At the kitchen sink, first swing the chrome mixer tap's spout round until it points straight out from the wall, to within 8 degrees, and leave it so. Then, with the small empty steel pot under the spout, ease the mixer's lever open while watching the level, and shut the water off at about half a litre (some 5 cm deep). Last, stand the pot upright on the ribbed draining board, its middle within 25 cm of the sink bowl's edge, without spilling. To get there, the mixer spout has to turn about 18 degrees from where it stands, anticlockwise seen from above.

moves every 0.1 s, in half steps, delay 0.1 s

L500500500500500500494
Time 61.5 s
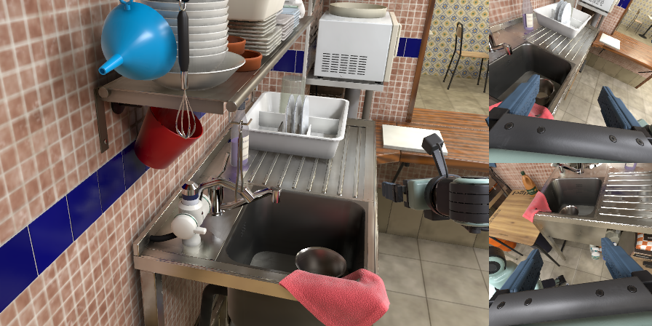C526 R675605531420557483483505598094e772584487 L585603444499540592600491505094e660584392

L491504507504496500500
L476508516512488501487
L457516530520478500500
L442520540528470501494
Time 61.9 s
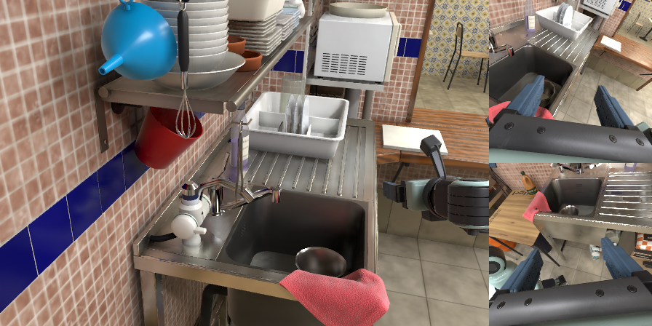C526 R675605531420557483483505598094e772584487 L582604446495536593599491509081e660584392

L434524545530466501500
L428524547532464501494
L424526548532462501500
L423528552530458501493
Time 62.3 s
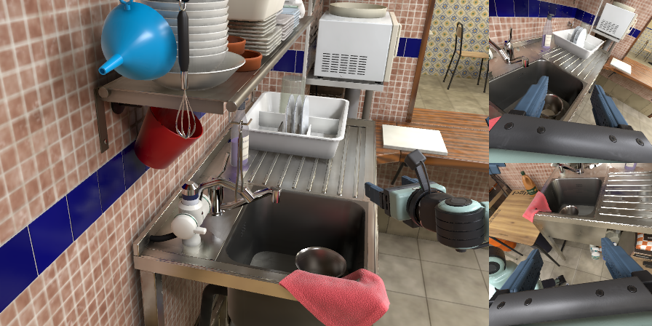C526 R675605531420557483483505598094e772584487 L572608453478520596596489524069e659585391

L419532556524456500500
L418536560518452496494
L418540562509452493500
L420542566501450490500
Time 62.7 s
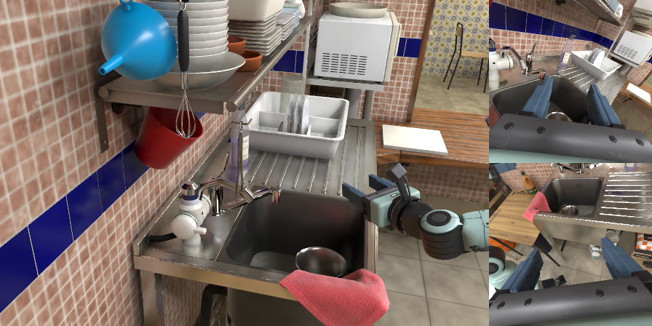C526 R675605531420557483483505598094e772584487 L560612462457510590588484544056e654585391

L424542566493452487500
L428542567484454483500
L436542567478456482500
L440540568474460480500
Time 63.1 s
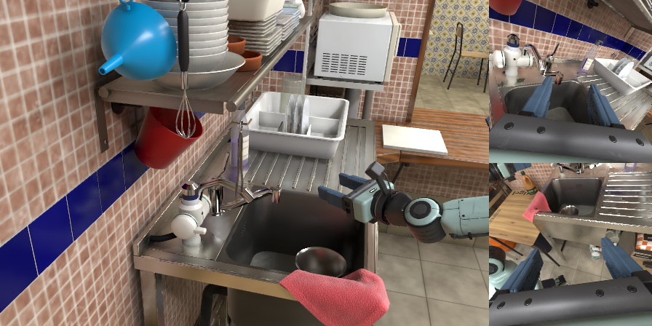C526 R675605531420557483483505598094e772584487 L549618472438518576574481565056e649583396

L448538567472462481500
L452536567470464479500
L459536568470466479500
L463534568468470477500
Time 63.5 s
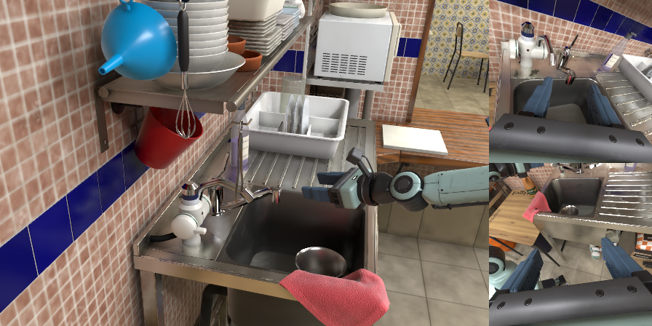C526 R675605531420557483483505598094e772584487 L541624482427535559558485580056e644579410

L467534568465472475500
L470532565465474475500
L476526559468476477500
L481522550472480481500
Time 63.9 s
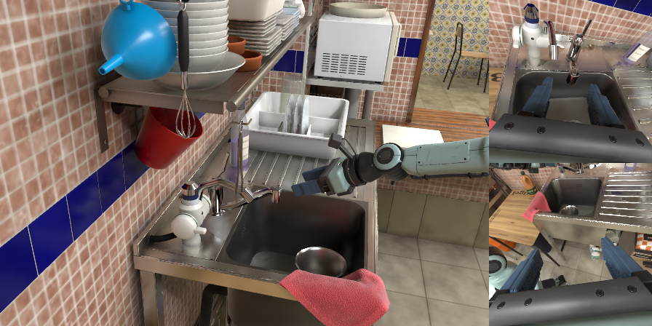C526 R675605531420557483483505598094e772584487 L536629492426553541545494589056e636579422

L488514537479486486500
L492508523487492491500
hold
L498500502498498498500
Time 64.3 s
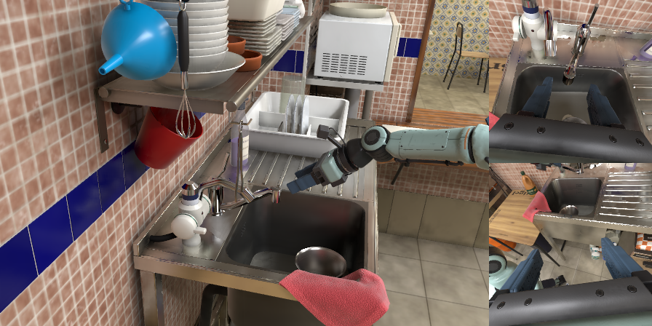C526 R675605532420557483483505598094e772584487 L535631497427561531539500592056e631581427

hold
L500500500
L500500500500500500497
L492506503
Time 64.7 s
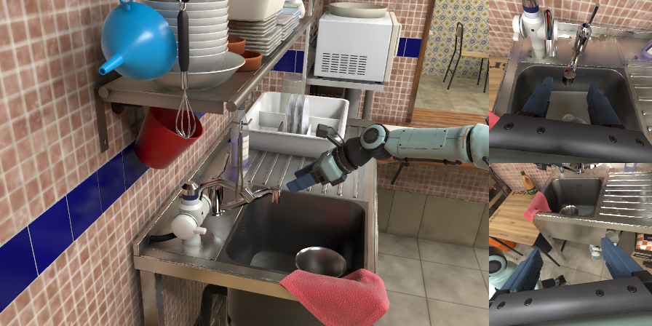C526 R675605531420557483483505598094e772584487 L534631497427562531539500592053e630581428

L480516506500500500497
L465528512
L453538517
L446544521
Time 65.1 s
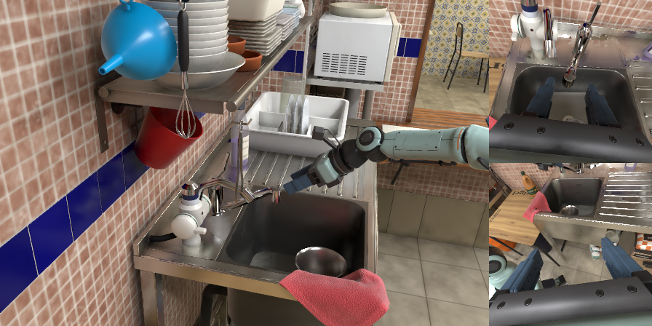C526 R675605531420557483483505598094e772584487 L532633498428562531539500592050e628582429

L446546521
L450542521
L457536516
L469526511
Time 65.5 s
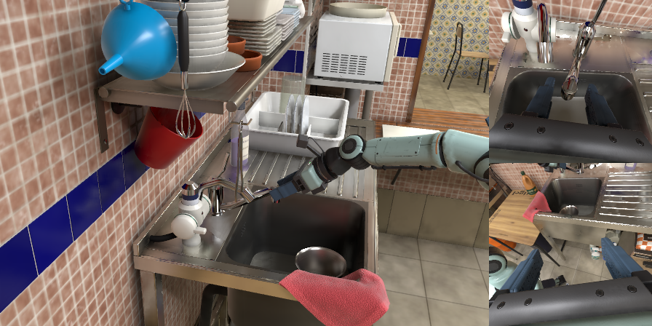C526 R675605531420557483483505598094e772584487 L524640501428562531539500592050e622585434

hold
hold
L498502502500500500462
hold
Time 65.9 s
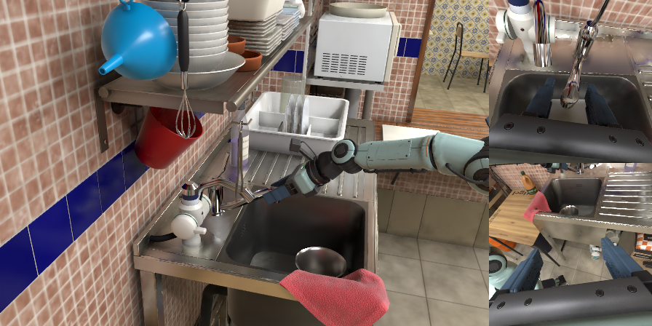C526 R675605531420557483483505598094e772584487 L521642502427562531539500592049e619587437

hold
L500500500
hold
hold
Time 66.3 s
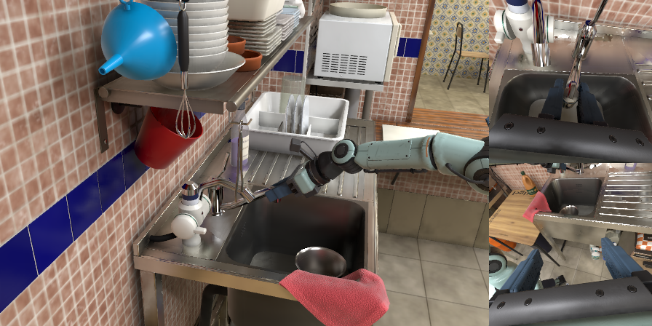C526 R675605531420557483483505598094e772584487 L521642503428562531540500592025e619587437

L498500498
L500500502500494500500
L505500508500490500500
L508500515500484500500
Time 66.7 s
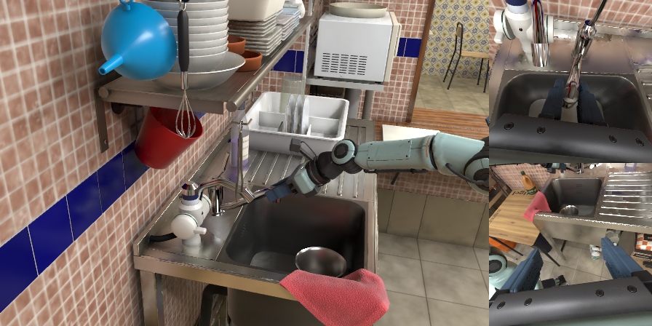C526 R675605531420557483483505598094e772584487 L521642503428562531539500592025e619587437

L512500521500480500500
L513500527500476500500
L515500531500472500500
L515500533500472500500
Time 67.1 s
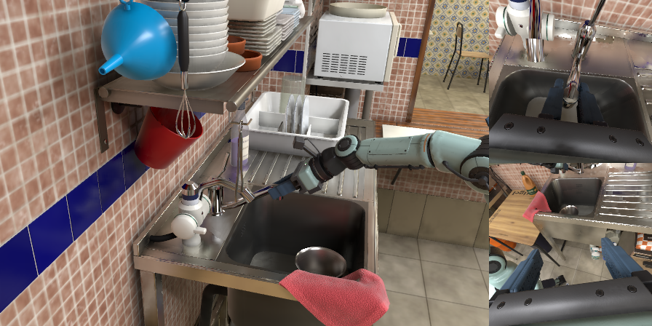C526 R675605531420557483483505598094e772584487 L523642507425562524530500595025e618588440

L515500535500470500500
L513500533500472500500
L511500531500474500500
L509500525500478500500
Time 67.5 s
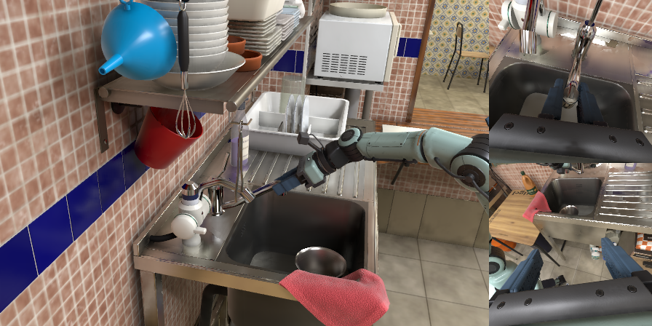C526 R675605532420557483483505598094e772584487 L525642511423562514518500598025e617590445

L506500520500482500500
L505500514
L503500506
hold
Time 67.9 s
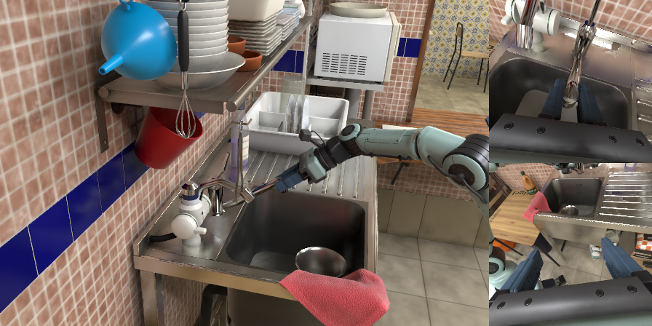C526 R675605532420557483483505598094e772584487 L526642515422562508510500599025e616592450

L500500500500496500500
hold
hold
L500500500500496500521
hold
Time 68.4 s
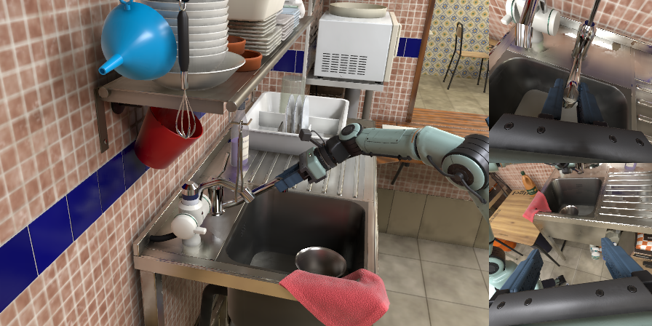C526 R675605531420557483483505598094e772584487 L526642515422562508510500600025e616592450

hold
hold
L504500500
L520500498
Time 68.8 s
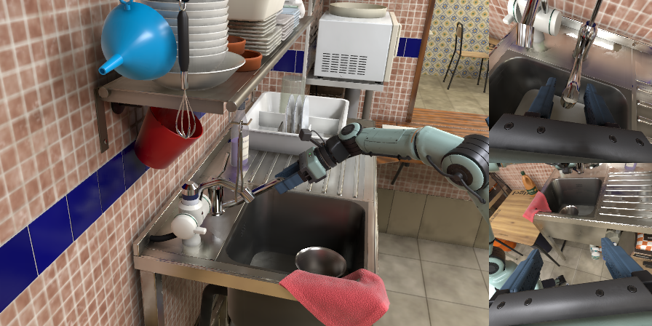C526 R675605531420557483483505598094e772584487 L526642515421562507508500600046e615593451

L544502496500500500504
L576512496498500496500
L604530496495500490503
L617560501488498483500
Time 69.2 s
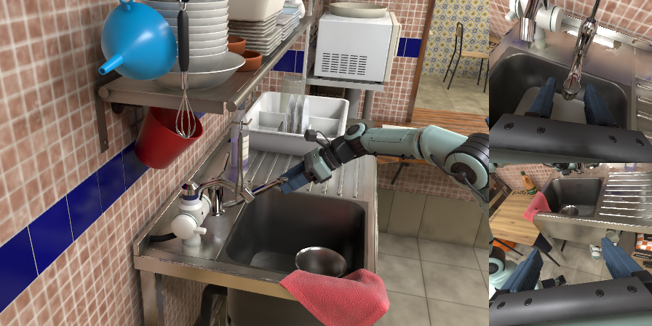C526 R675605531420557483483505598094e772584487 L533643514422562506508500600046e618590448

L613588505484496476503
L596614513477496468503
L574630517474494462500
L558638518474494460500
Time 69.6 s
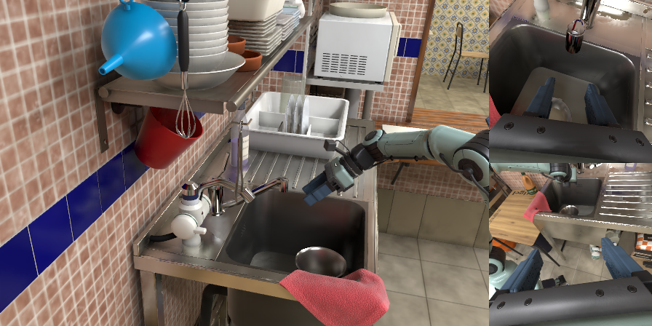C526 R675605531420557483483505598094e772584487 L548653515428570501507506600049e620589449

L550638519474494460497
L544628518476494462500
L540614516479496466500
L531592513483496472500
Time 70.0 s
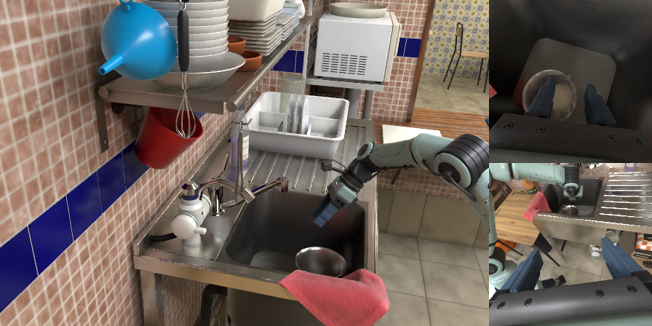C526 R675605531420557483483505598094e772584487 L557676518446583487507519598046e614599462

L523570510486498479500
L515544507
L508524503495500492500
hold
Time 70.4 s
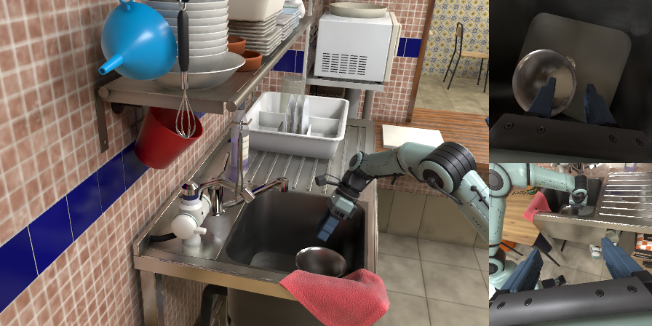C526 R675605531420557483483505598094e772584487 L560686520455587481508526596046e612604468

hold
hold
hold
L496514498
L494532497
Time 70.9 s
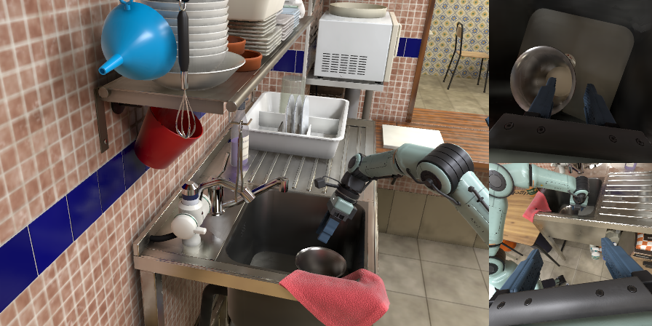C526 R675605531420557483483505598094e772584487 L561687520456588480508526596046e611605468

L487556493
L483572492
L481576492
L479574490
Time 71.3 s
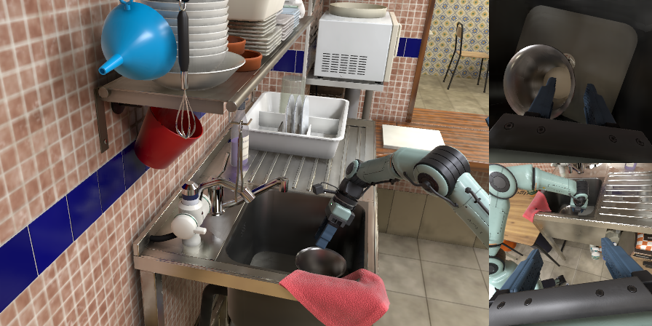C526 R675605531420557483483505598094e772584487 L559693519456588480508526596046e610607469

L481562492
L485548493
L489532495
hold
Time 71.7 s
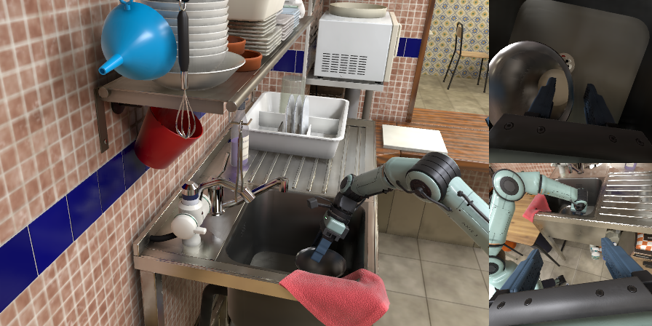C526 R675605531420557483483505598094e772584487 L556704518456588480508526596046e607612471

hold
L500502500500500500460
L500500500500500500460
L500500500500500500465
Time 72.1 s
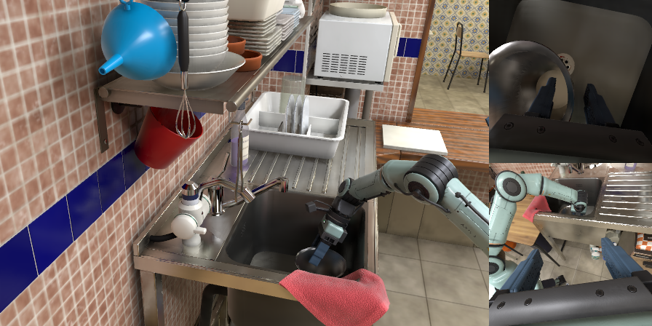C526 R675605531420557483483505598094e772584487 L556705517456588480508526596020e607613472

hold
hold
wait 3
L492486505500504500500
L481472510500510500500
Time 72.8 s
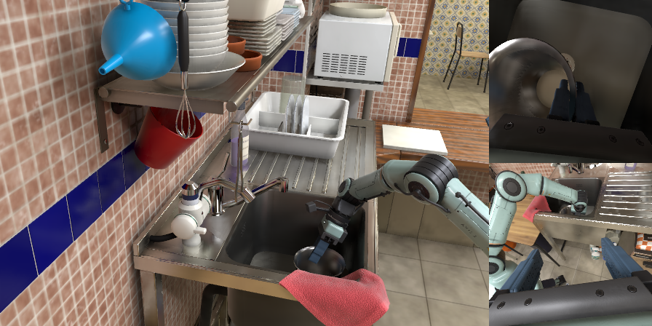C526 R675605531420557483483505598094e772584487 L556705517456588480508526596011e607613472

L462462520500520500500
L446460527500528500500
L433468535498536500500
L425480538498540500500
